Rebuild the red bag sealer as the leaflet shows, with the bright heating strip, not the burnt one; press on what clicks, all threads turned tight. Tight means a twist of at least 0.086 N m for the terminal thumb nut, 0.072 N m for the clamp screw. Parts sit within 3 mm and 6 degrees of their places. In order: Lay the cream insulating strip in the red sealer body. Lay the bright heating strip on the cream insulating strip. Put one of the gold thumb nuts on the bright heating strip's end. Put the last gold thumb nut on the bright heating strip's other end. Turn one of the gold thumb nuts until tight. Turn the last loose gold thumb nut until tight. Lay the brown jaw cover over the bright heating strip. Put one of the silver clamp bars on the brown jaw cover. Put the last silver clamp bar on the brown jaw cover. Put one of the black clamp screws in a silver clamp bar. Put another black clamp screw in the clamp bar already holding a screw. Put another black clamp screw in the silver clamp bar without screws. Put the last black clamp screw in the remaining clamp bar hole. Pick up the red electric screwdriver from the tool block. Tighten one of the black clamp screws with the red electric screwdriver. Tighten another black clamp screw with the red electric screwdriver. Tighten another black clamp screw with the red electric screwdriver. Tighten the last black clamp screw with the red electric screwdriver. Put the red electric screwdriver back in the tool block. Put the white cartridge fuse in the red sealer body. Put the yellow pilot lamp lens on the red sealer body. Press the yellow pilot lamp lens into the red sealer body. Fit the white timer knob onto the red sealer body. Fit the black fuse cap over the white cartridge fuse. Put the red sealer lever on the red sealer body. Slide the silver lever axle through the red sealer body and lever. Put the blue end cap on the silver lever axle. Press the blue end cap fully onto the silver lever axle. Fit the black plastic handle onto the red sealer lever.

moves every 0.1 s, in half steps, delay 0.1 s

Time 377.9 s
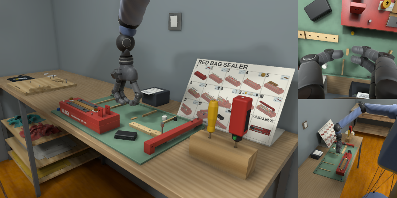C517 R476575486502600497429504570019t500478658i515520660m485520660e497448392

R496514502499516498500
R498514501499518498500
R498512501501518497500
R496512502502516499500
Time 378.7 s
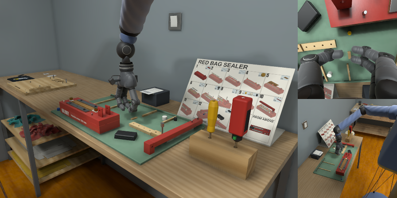C517 R476582486502600496446505584019t500478658i515520660m485520660e495454393

hold
hold
hold
R498498501
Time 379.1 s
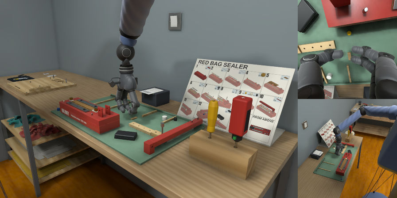C517 R476583486502600496446505584019t500478658i515520660m485520660e495455393

R498498501
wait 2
R480512489
R460526479502500499500
R453532473e497520484
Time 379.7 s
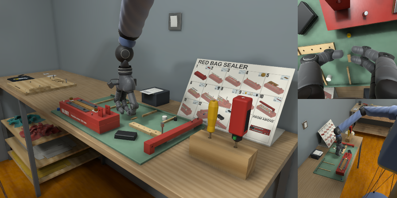C517 R472587483502600496446505584019t500478658i515520660m485520660e495457391

R459528477e497518488
R475522487
R489514496
R496510500
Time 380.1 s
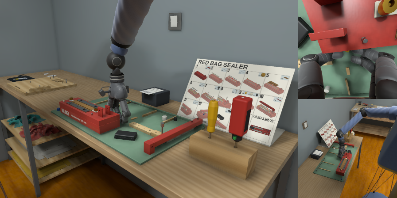C517 R467592480503600496446505584019t500478658i515520660m485520660e494460390

R497510499
R498504501
hold
Ri500501501
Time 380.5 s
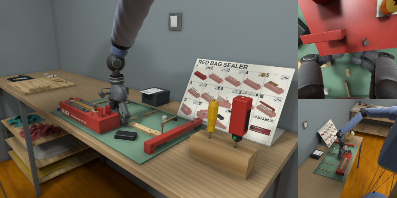C517 R467593480503600497446504584019t500478658i515519659m485520659e494461390

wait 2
R500500500i500502501
R500498500t500504500i500497501m500497501
Rt500505500i500496501m500496501
Rt500505500
R499498498t500504500i500495500m500495500
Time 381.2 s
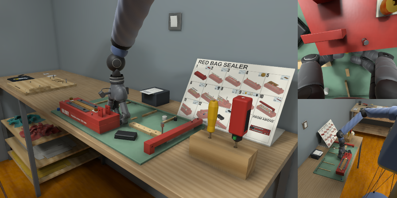C517 R467593480502600497446504584013t500482658i515517660m485518660e494461390

Rt500503500i500495500m500495500
Rt500503500i500495500m500495500
Rt500503500i500495500m500495500
Rt500498500i500500499m500495500
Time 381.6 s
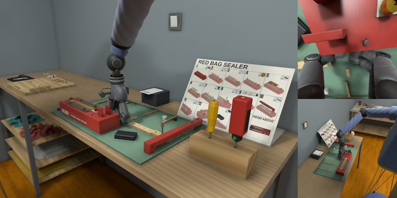C517 R467593480503600497446504584005t500485659i515513661m485513660e494461390

Rm500495500
Rt500501499i500498499m500500499
Rt500503499m500501499
hold
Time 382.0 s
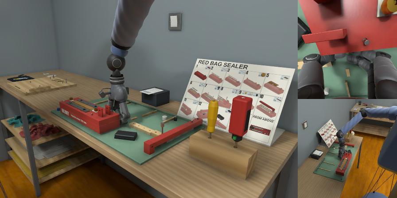C517 R467593480503600496446504584004t500484659i515513660m485509660e494461390

Ri500497499
hold
hold
R498490501
R498482501
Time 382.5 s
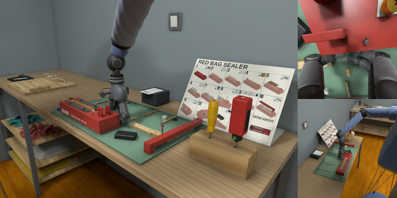C517 R467592480503600496446504584004t500485659i515513660m485510659e494461390

R498478501
R496476500
R496462500
R496446502500498500500
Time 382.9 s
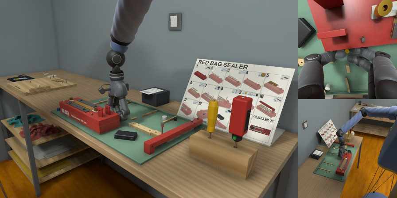C517 R467587480503600497446504584004t500485659i515513660m485510659e495458389

R491426504500486500500e511456500
R478418510501470502500e510448508
R449432523499448503500e506456528
R422454535499428503500e499464555
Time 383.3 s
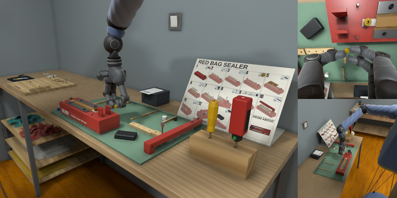C517 R462572482503600498429503570003t500485659i515513660m485510659e497448391

R407476542499420503500e492452585
R403490544499420503500e488458589
R403496544501420502500e482478583
R403496542501420502500
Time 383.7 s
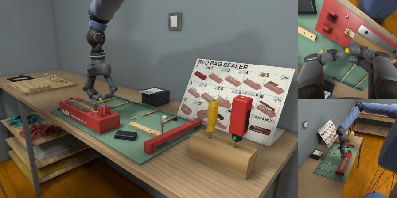C517 R442569492503600499401503517004t500485659i515513660m485510659e494440410

R402496540501420502500
R403496542503422501500
R403496544503420501500e466494581
R403496544502420499500e464488584
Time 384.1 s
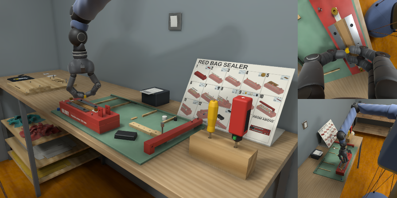C517 R421568500502600502410503457004t500485659i515513660m485510659e487439428

R403496544502420499500e457492585
R404498541502422499500e457496579
R415502536502432499500e459496569
R428508530502442499500e464504556
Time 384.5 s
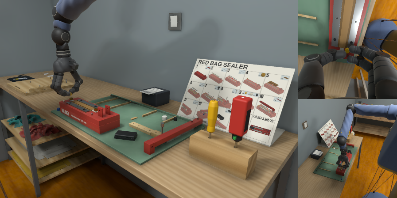C517 R401569509502600504448504415003t500485659i515513660m485510659e477437447

R453518521502460499500e478532525
R475524509500478500500e491540504
R490516502501490502500e498522496
R496506502
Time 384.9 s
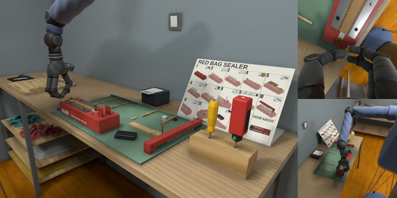C517 R394573512501600504467504406003t500485659i515513660m485510659e473442452

hold
hold
hold
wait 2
R498502496
